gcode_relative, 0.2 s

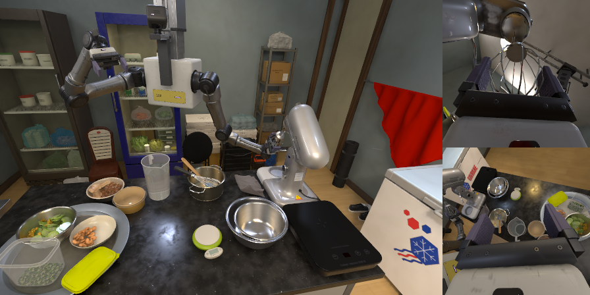R 479 -39 1439, 43 73 -53, 82 -56 -10, 94. L 12 661 1013, 56 25 79, -73 -29 62, 86. Base. Camera 1267 606 1569, -87 -20 -45, -24 97 4

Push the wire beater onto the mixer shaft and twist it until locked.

T2 G91 G1 X7.9 Y0.7 Z0.9 A0.0 B0.0 C0.0 S76.3
